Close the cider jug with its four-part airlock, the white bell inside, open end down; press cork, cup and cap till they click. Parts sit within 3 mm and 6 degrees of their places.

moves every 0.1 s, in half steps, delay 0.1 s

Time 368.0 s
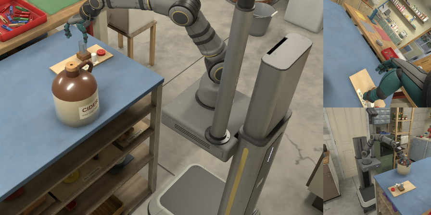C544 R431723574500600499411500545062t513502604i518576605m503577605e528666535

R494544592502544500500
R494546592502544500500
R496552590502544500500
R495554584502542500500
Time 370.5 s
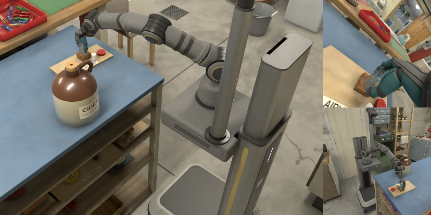C544 R428760608500600500441500581039t513513604i517565605m503565605e507691545

Rt500504500i500495500m500495500
Rt500504500i500495500m500495500
Rt500499500i500495500m500495500
Rt500501500i500499500m500499500
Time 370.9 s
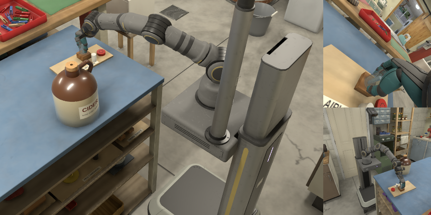C544 R428761608500600500441500581030t513516605i517560606m503559606e507692545

Rt501509499i500495499m500498499
Rt501518496i500491497m500497498
Rt502522494i500487496m500494498
R502496500
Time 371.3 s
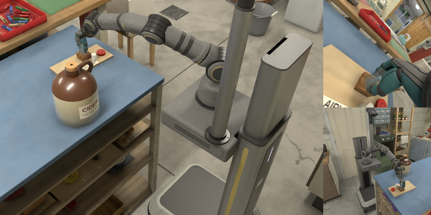C544 R428761608500600500441500581027t513518604i518558605m503558605e507692545

R502486500t502521495i499485496m500492498
R502470500
R502448496500498498500
R502428486500494498500
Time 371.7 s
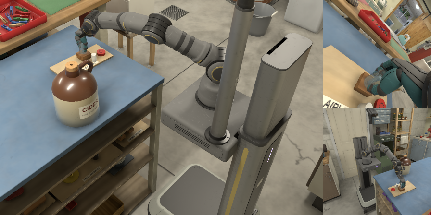C544 R428759608500600500441500581026t513518604i518558605m503556605e507691544

R503416460500482500500
R507410434500472500500
R511412412500466500500
R512416404500464500500
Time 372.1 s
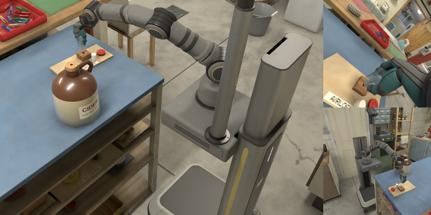C544 R428746602500600500434500575026t513518605i518558605m503556605e512682542

R510420400500462500500
R510420398500462500500
R510420398500462498500
R512422398498462498500
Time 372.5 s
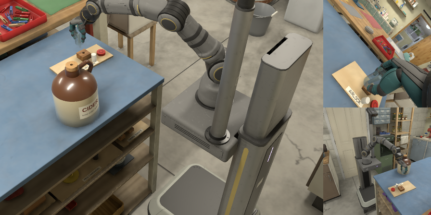C544 R430731585500600501419499559026t513518605i518558605m503556605e522671536

R512422400498462498500
R510422400498462500500
R510420400500462500500
R510422400500462500500
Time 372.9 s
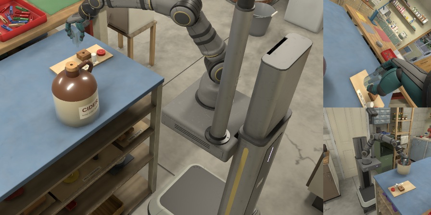C544 R431718567500600501408500539026t513518605i518558605m503556605e530664533

R510422398500462498500
R510426396498464498500
R512436390498464498500
R512452388498464500500
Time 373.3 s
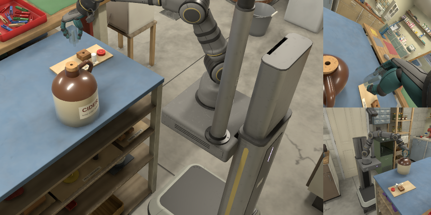C544 R433704549500600501401500517026t513518605i518558605m503556605e536661532

R510476394500474500500
R508496406
R507508426
R505514450
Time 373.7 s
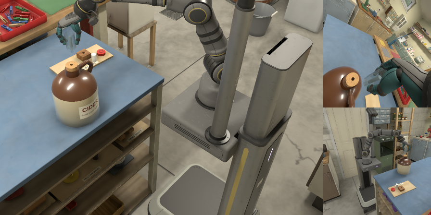C544 R434699530500600501400500500026t513518605i518558605m503556605e538660529

R502514476498500500500
R498512492t501521494m501495498
R496508502
R498506504
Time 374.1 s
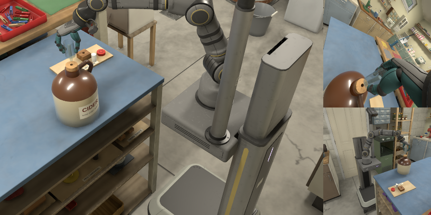C544 R434701523500600501400500500026t513518605i518558605m503556605e539660528

hold
hold
hold
R502504506498500502500
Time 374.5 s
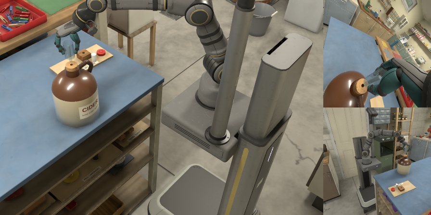C544 R434702523500600500400500500026t512518605i518558606m503557605e538660528

R502510510496500502500
R502514510496500502500
R500516506
R500514502
